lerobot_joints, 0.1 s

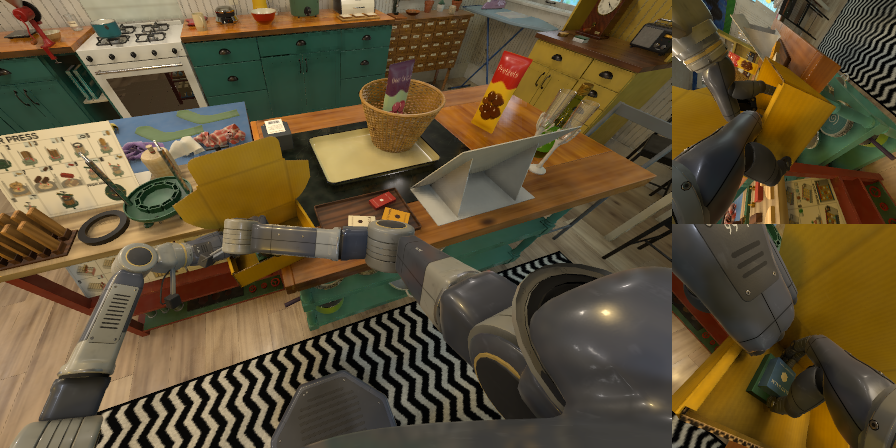R joints -6 57 -74 66 16 -78 54, 552 74 39, 6 -23 -97, 97 23 0, 52, tips 15 11 125, 24 79 125, 6 79 125, -10 43 56, -22 42 50. L joints 56 40 -70 76 82 -61 -92, 550 172 23, 43 -13 -90, -8 98 -18, 3, tips 11 -37 121, 21 -56 124, 5 -55 126, -13 -56 121, -28 -56 110. Torso joints 638. Base. Head -17 51. Camera 107 -20 638, 60 -18 -78, -29 -96 0
{"right_j1.pos": -6.3, "right_j2.pos": 56.9, "right_j3.pos": -73.5, "right_j4.pos": 65.8, "right_j5.pos": 15.5, "right_j6.pos": -78.1, "right_j7.pos": 53.5, "right_grip.pos": 55, "right_thumb_x.pos": 15.3, "right_thumb_y.pos": 11.3, "right_thumb_z.pos": 124.7, "right_index_x.pos": 23.7, "right_index_y.pos": 78.7, "right_index_z.pos": 125.4, "right_middle_x.pos": 6.1, "right_middle_y.pos": 78.7, "right_middle_z.pos": 125.2, "right_ring_x.pos": -9.8, "right_ring_y.pos": 43.0, "right_ring_z.pos": 55.8, "right_little_x.pos": -21.8, "right_little_y.pos": 41.9, "right_little_z.pos": 50.4, "left_j1.pos": 55.5, "left_j2.pos": 40.3, "left_j3.pos": -70.0, "left_j4.pos": 76.3, "left_j5.pos": 81.6, "left_j6.pos": -60.8, "left_j7.pos": -92.5, "left_grip.pos": 4, "left_thumb_x.pos": 11.3, "left_thumb_y.pos": -36.8, "left_thumb_z.pos": 121.4, "left_index_x.pos": 20.7, "left_index_y.pos": -55.8, "left_index_z.pos": 123.7, "left_middle_x.pos": 4.9, "left_middle_y.pos": -54.7, "left_middle_z.pos": 126.2, "left_ring_x.pos": -12.9, "left_ring_y.pos": -55.5, "left_ring_z.pos": 121.5, "left_little_x.pos": -28.3, "left_little_y.pos": -55.9, "left_little_z.pos": 110.0, "t1.pos": 638.3, "forward.pos": 0.0, "left.pos": 0.0, "turn_left.pos": 0.0, "pan.pos": -16.8, "tilt.pos": 51.3}

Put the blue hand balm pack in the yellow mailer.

{"right_j1.pos": -6.3, "right_j2.pos": 56.9, "right_j3.pos": -73.5, "right_j4.pos": 65.8, "right_j5.pos": 15.5, "right_j6.pos": -78.1, "right_j7.pos": 53.5, "right_grip.pos": 79, "right_thumb_x.pos": 15.4, "right_thumb_y.pos": 0.6, "right_thumb_z.pos": 124.7, "right_index_x.pos": 23.7, "right_index_y.pos": 92.0, "right_index_z.pos": 125.4, "right_middle_x.pos": 6.1, "right_middle_y.pos": 91.9, "right_middle_z.pos": 125.2, "right_ring_x.pos": -9.8, "right_ring_y.pos": 40.4, "right_ring_z.pos": 60.4, "right_little_x.pos": -21.4, "right_little_y.pos": 39.8, "right_little_z.pos": 55.0, "left_j1.pos": 55.6, "left_j2.pos": 40.2, "left_j3.pos": -69.9, "left_j4.pos": 76.3, "left_j5.pos": 81.7, "left_j6.pos": -60.8, "left_j7.pos": -92.6, "left_grip.pos": 0, "left_thumb_x.pos": 12.7, "left_thumb_y.pos": -57.9, "left_thumb_z.pos": 112.3, "left_index_x.pos": 20.4, "left_index_y.pos": -43.7, "left_index_z.pos": 118.4, "left_middle_x.pos": 5.1, "left_middle_y.pos": -46.2, "left_middle_z.pos": 121.8, "left_ring_x.pos": -12.1, "left_ring_y.pos": -54.5, "left_ring_z.pos": 121.1, "left_little_x.pos": -27.0, "left_little_y.pos": -53.2, "left_little_z.pos": 109.3, "t1.pos": 638.4, "forward.pos": 0.0, "left.pos": 0.2, "turn_left.pos": 0.0, "pan.pos": -16.8, "tilt.pos": 51.3}
